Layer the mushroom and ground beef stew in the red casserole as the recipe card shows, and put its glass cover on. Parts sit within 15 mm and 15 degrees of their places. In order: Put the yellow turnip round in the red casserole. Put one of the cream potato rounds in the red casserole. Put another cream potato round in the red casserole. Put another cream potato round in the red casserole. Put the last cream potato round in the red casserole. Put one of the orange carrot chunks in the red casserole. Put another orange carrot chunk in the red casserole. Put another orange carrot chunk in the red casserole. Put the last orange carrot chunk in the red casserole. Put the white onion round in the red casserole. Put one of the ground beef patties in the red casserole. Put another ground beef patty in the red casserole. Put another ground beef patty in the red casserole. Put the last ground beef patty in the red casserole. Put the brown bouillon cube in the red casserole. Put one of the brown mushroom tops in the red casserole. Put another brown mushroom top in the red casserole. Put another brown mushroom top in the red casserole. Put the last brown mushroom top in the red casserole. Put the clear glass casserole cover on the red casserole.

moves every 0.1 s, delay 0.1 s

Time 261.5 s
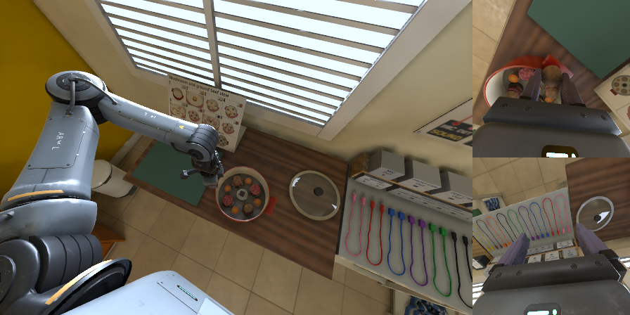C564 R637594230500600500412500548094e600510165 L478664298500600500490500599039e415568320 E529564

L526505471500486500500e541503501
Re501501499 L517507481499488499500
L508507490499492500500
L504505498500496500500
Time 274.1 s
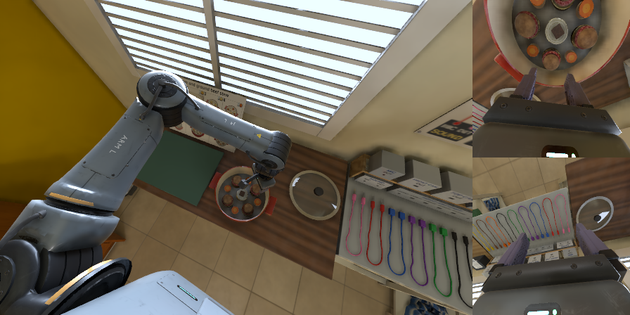C564 R637594230500600500412500548094e600510165 L524663298500600500466500594056e460565317 E529564

hold
L501499501
hold
hold
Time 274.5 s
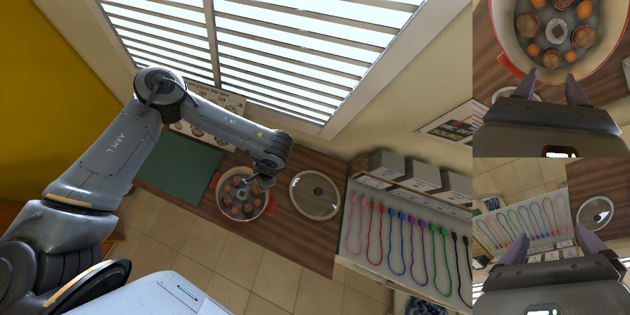C564 R637593230500600500412500548094e600510165 L524662297500600500466500594056e460563317 E529564

hold
B500497500
B500488500
B500475500
B500463499
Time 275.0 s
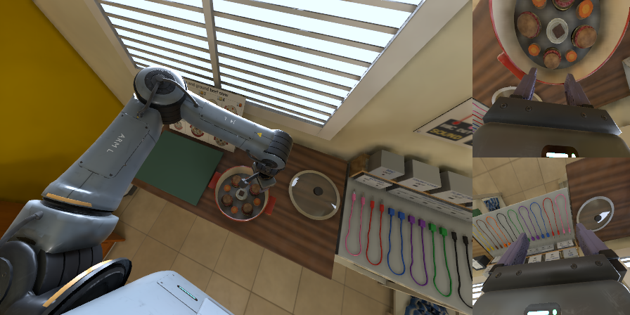C564 R637594230500600500412500548094e600510165 L524662298500600500466500594056e460563317 E529564

B500453499
B500445500
B500441500
B500439499
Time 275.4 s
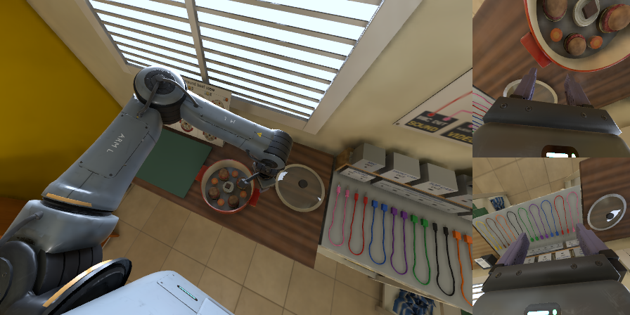C564 R637594230500600500412500548094e600510165 L524662297500600500466500594056e460563317 E529564

B500440499
B500444500
B500451500
B500461500
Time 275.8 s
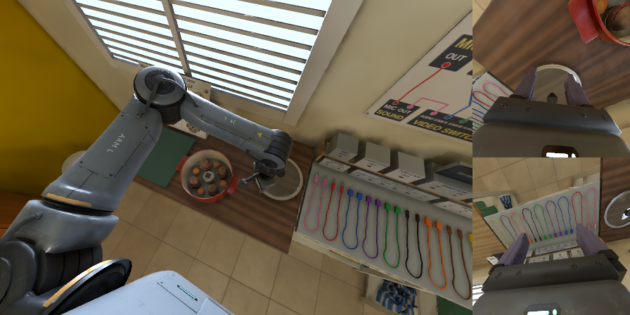C564 R637593230500600500412500548094e600510165 L524662297500600500466500594056e460563317 E529564

B500472500
B500484500
hold
hold
